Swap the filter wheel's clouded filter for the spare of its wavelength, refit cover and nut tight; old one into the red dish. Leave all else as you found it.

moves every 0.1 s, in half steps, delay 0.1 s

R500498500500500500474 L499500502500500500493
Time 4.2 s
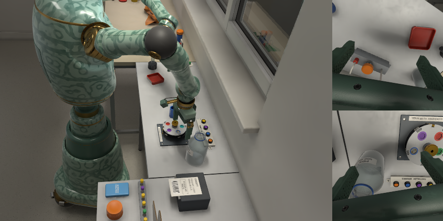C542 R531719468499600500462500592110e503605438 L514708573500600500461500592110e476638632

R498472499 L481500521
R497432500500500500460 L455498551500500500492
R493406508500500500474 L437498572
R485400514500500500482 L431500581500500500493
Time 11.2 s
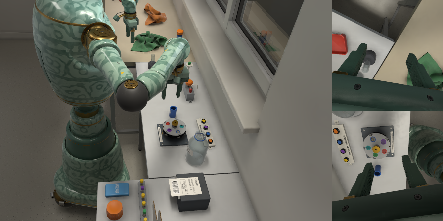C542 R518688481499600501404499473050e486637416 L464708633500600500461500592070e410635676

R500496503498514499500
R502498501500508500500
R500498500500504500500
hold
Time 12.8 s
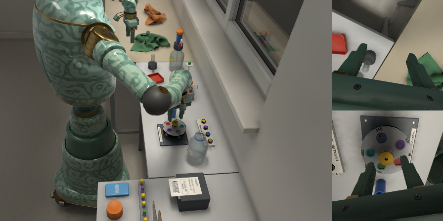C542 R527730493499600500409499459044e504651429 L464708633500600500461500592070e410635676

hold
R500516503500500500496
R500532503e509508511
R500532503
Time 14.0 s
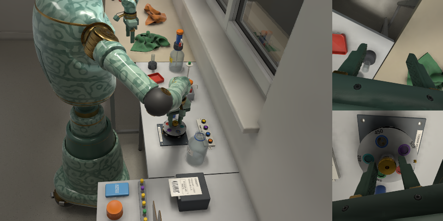C542 R527738494500600500409500459038e505654431 L464708633500600500461500592070e410635676

hold
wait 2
R498500499498456499500
R498500499498410499500
R498500499498392499500
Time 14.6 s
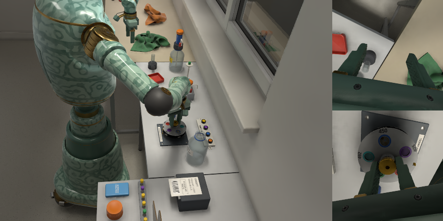C542 R527738494500600500420500440028e505653431 L464708633500600500461500592070e410635676

R500500500498392499500
R500500500498394499500
R500500500500394500500e507486504
R500498500498394499500
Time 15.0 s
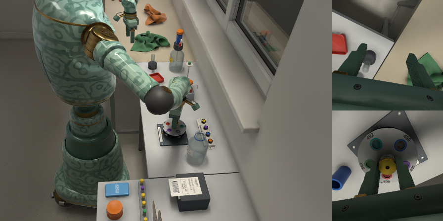C542 R527738494500600500488500401028e506652432 L464708633500600500461500592070e410635676

R500498500498394499500
R499500502498394499500
R499500502498394499500
R499498502498394499500
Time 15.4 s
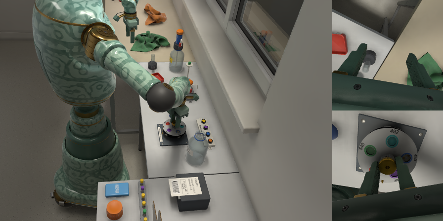C542 R527738493500600500563500423028e507650432 L464708633500600500461500592070e410635676

R499498502498394499500e509488508
R499498502498394499500
R499500502498394499500
R497500503498394499500
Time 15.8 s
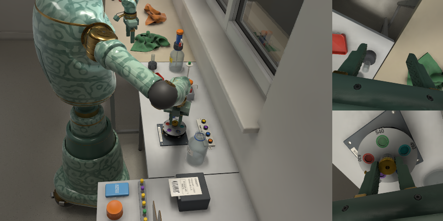C542 R527738493500600500598500482028e508648433 L464708633500600500461500592070e410635676

R497498503498392499500
R497498503500392500500e508488507
R497498503500394500500
R497500503500394500500
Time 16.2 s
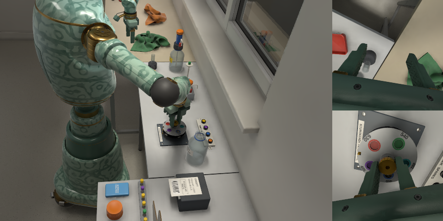C542 R527738493500600500575500566028e509646434 L464708633500600500461500592070e410635676

R497500503500394500500
R497500503500394500500
R497500503500394500500
R497498503498394499500
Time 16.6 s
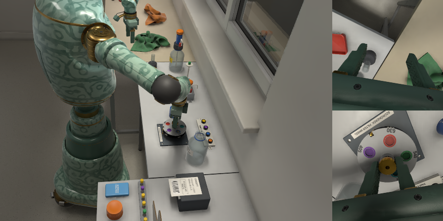C542 R527738493500600500505500600028e510643435 L464708633500600500461500592070e410635676

R497498503498400499510
R497500503500438500500
R499500502500478500500
hold
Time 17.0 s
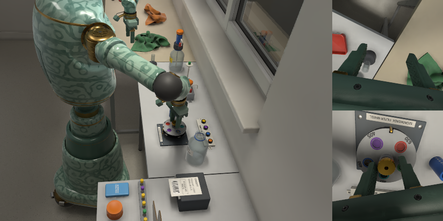C542 R527738494500600500449500586038e512642436 L464708633500600500461500592070e410635676

R498498499500508500500
R500498500500548500500
R500498500500588500500
R498500499500606500500
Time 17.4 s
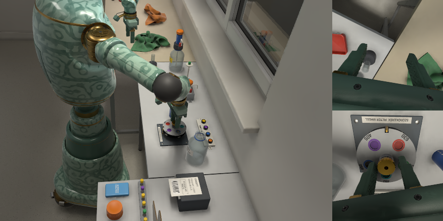C542 R527738494500600500471500596038e511642436 L464708633500600500461500592070e410635676

R498500499500610500500
R500500500502612501500
R500500500503610500500
R500500500501610498500
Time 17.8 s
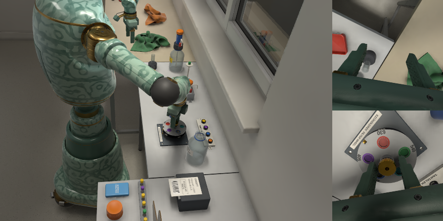C542 R527738494500600500551500586038e510645434 L464708633500600500461500592070e410635676

R500498500500610500500
R498498499502610501500e497502497
R500500500502610501500
R500500500500610500500
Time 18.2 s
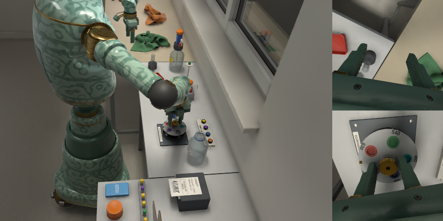C542 R527738494500600500598500520038e508647433 L464708633500600500461500592070e410635676

R498500499500610500500
R500498500501610498500
R500498500501610498500
R498500499502610501500
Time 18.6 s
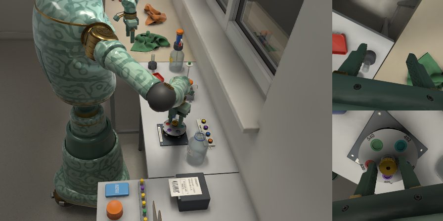C542 R527738494500600500580500441038e507650433 L464708633500600500461500592070e410635676

R498500499502610501500
R500500500500610500500
R500500500500610500500e498504499
R500500500502610501500
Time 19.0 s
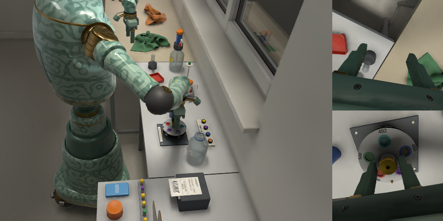C542 R527738494500600500510500400038e506652432 L464708633500600500461500592070e410635676

R500498500502612501500
R498500499500612500500
R498500499500610500500
R500500500500608500500
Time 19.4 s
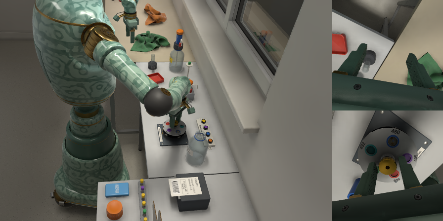C542 R527738494500600500432500426038e505654431 L464708633500600500461500592070e410635676

R500500500500610500500e498504499
R499500502502610501500
R500498500502602501500
R498498499500564500500
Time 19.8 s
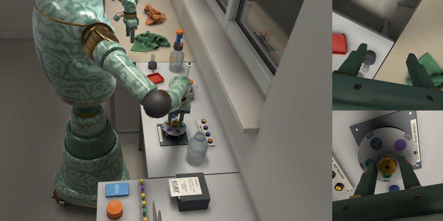C542 R527738494500600500400500499038e504655431 L464708633500600500461500592070e410635676

hold
R500500500500504500500
R500500500500500500462
hold
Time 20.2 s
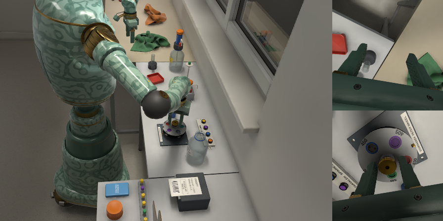C542 R527738494500600500402500519036e504656431 L464708633500600500461500592070e410635676

hold
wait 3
R498500499500454500500
R498500499500408500500
R498500499498392499500
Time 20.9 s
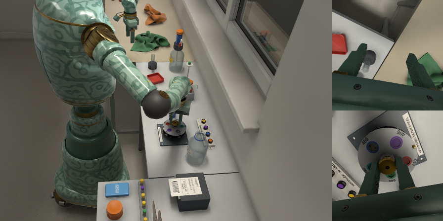C542 R527738494500600500401500514028e504656431 L464708633500600500461500592070e410635676

R500500500498390499500
R500500500498390499500e507488504
R500500500498390499500
R500500500498390499500
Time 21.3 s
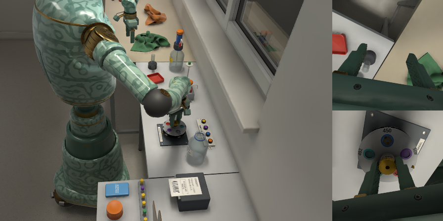C542 R527738494500600500429500430028e505654431 L464708633500600500461500592070e410635676

R500500500498390499500
R500500500498390499500
R500500500498390499500e507488504
R499500502498392499500
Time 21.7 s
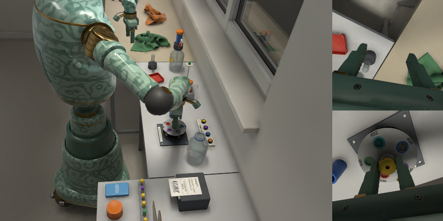C542 R527738494500600500504500400028e505652431 L464708633500600500461500592070e410635676

R500500503498392499500
R500500503498390499500
R500500503498390499500
R500500503500390500500 L499500502
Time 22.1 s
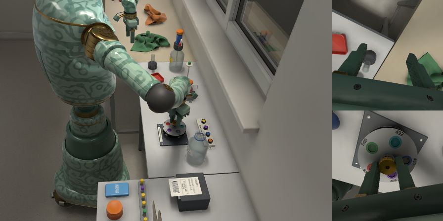C542 R527738493500600500569500427028e507650432 L464708633500600500461500592070e410635676

R500500503500390500500e507486504
R499500504500390497500
R499500504500390497500
R499498504500390500500
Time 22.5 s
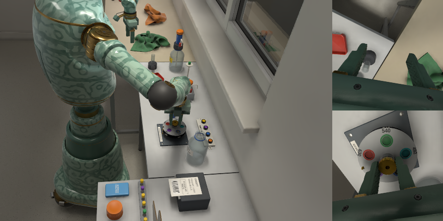C542 R527738493500600500599500512028e508648433 L464708633500600500461500592070e410635676

R499498504500390500500
R497500503500390500500e509486508
R497500503500390500500
R497500503498390499500
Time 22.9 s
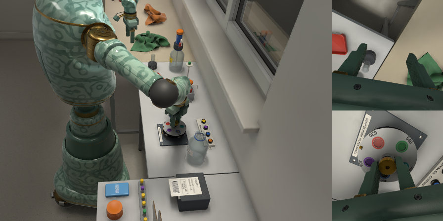C542 R527738493500600500558500581028e509646434 L464708633500600500461500592070e410635676

R497500503498390499500
R497500503500390500500
R497500503500398500510
R497500503500436500500
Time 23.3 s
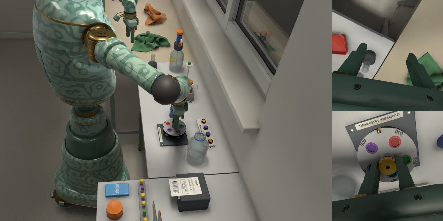C542 R527738494500600500479500598028e510643435 L464708633500600500461500592070e410635676

R499498502500476500500
R500498500
R500500500500508500500
R500500500500548500500
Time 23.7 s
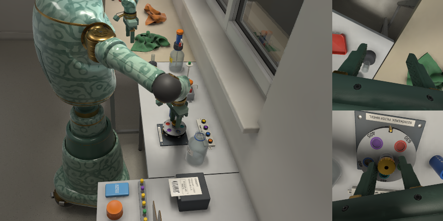C542 R527738494500600500452500587038e511643435 L464708633500600500461500592070e410635676

R498500499500588500500e497506497
R498500499500606500500
R500498500500610500500
R500498500503612500500
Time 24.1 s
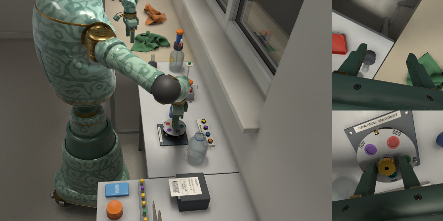C542 R527738494500600500494500600038e510644435 L464708633500600500461500592070e410635676

R500500500503612500500
R498500499502610501500
R498500499500610500500
R500500500500610500500e498504499
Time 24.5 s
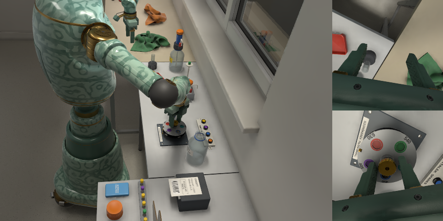C542 R527738494500600500578500563038e508647433 L464708633500600500461500592070e410635676

R500498500502610501500
R500498500502610501500
R498500499500610500500
R500500500500610500500
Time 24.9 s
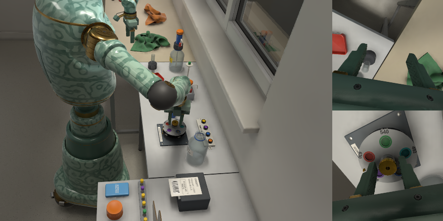C542 R527738494499600500599500485038e508649433 L464708633500600500461500592070e410635676

R500500500501610498500
R498500499501610498500
R498498499502610501500
R500498500502610501500e498502499
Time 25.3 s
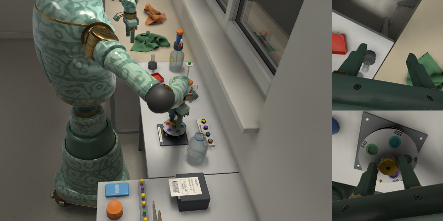C542 R527738494500600500555500417038e506651432 L464708633500600500461500592070e410635676

R500500500500610500500
R499500502500610500500
R497500500502610501500
R500500500502610501500
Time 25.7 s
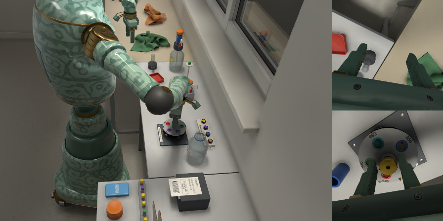C542 R527738494500600500485500401038e505653432 L464708633500600500461500592070e410635676

R501500498500610500500
R500500500500610500500
R500498500500610500500e498504499
R498498499502610501500
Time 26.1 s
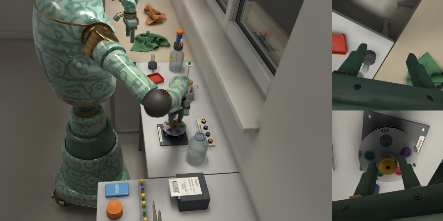C542 R527738494500600500411500453038e504655431 L464708633500600500461500592070e410635676

R500498500502604501500
R499500502500564500500
R499500502500522500500
R498500499
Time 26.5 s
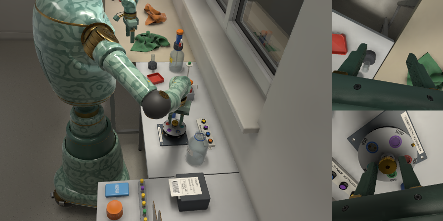C542 R527738494500600500402500521038e504656431 L464708633500600500461500592070e410635676

R500500497500500500462
hold
hold
hold
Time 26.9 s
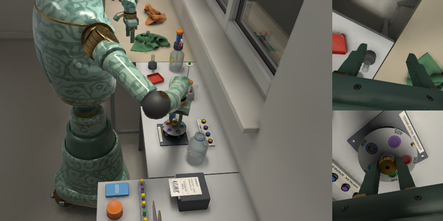C542 R527738494500600500403500522028e503656431 L464708633500600500461500592070e410635676

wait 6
R498500499500454500500
R498500499498406499500
R498500499498390499500
R500500500498390499500e507488504
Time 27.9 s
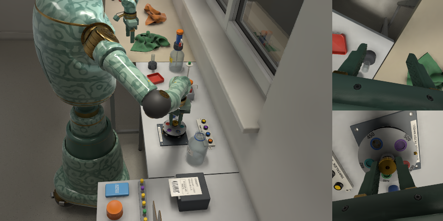C542 R527738494500600500403500478028e504656431 L464708633500600500461500592070e410635676

R500500500498390499500
R500500500500390497500
R500500500501390498500
R500500500500390500500
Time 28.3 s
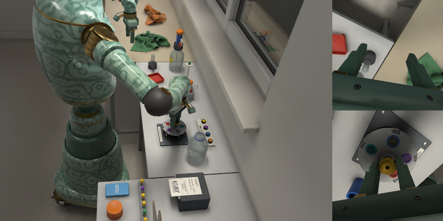C542 R527738494500600500451500413028e505654431 L464708633500600500461500592070e410635676

R500500500498390499500
R500500500500390497500e507486504
R500500500500390500500
R500500500500390500500
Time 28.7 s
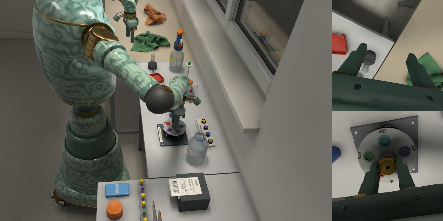C542 R527738494500600500531500405028e506651432 L464708633500600500461500592070e410635676

R499500502498388499500
R499500502498388499500
R500500503500390500500
R500500503500390500500
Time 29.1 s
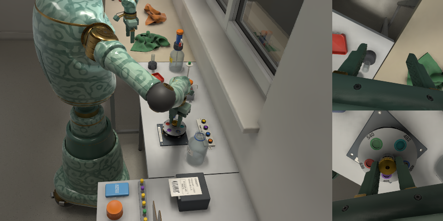C542 R527738493500600500592500460028e507650432 L464708633500600500461500592070e410635676

R499500502498390499500e509486508
R499500502498390499500
R499500502498390499500
R499500502501390498500
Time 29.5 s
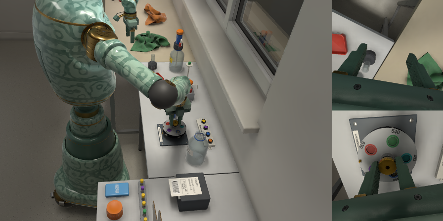C542 R527738493500600500591500541028e508647433 L464708633500600500461500592070e410635676

R497500503500388500500
R497500503500388500500
R497500503500390500500e509486508
R497500503500390500500
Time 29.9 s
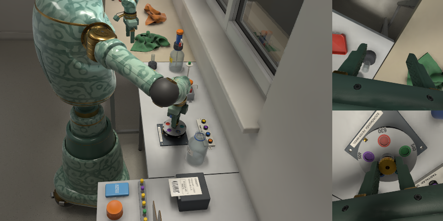C542 R527738493500600500531500595028e509646434 L464708633500600500461500592070e410635676

R499500502500390500500
R499500502498396499510
R499500502498436499500
R499500502500478500500
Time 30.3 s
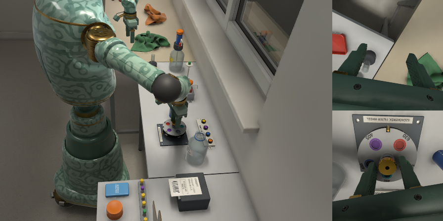C542 R527738494500600500456500590038e511643435 L464708633500600500461500592070e410635676

hold
R498500499500508500500
R500498500501548498500
R500498500503588500500
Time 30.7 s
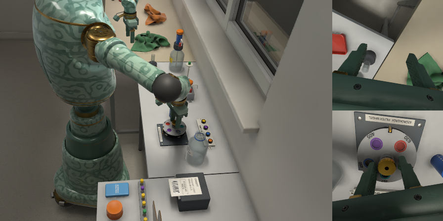C542 R527738494500600500459500591038e511643436 L464708633500600500461500592070e410635676

R498500499502606501500
R498500499502610501500e495508496
R500500500500610500500
R500498500500610500500
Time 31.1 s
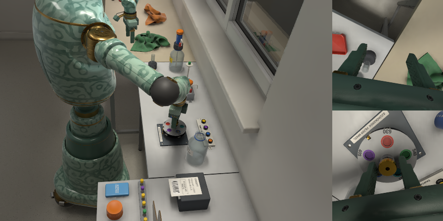C542 R527738494500600500536500593038e509645434 L464708633500600500461500592070e410635676

R500500500502612501500
R500500500502610501500
R498500499500610500500
R500498500501610498500
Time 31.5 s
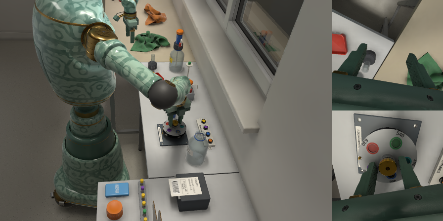C542 R527738494500600500593500536038e508648433 L464708633500600500461500592070e410635676

R500498500501610498500e497504497
R500500500502610501500
R500500500502610501500
R498500499500610500500
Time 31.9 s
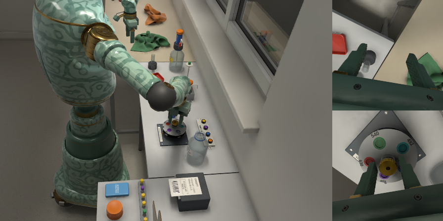C542 R527738494500600500593500464038e507649433 L464708633500600500461500592070e410635676

R498498499500610500500
R500498500502610501500
R500500500502610501500
R500500500500610500500e498504499
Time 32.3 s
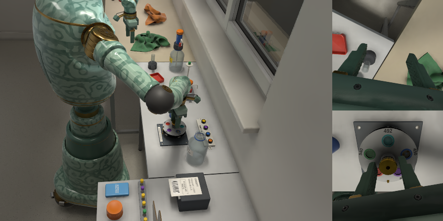C542 R527737494500600500536500407038e506652432 L464708633500600500461500592070e410635676

R500500500500610500500
R500500500500610500500
R498500499500610500500
R498500499500610500500
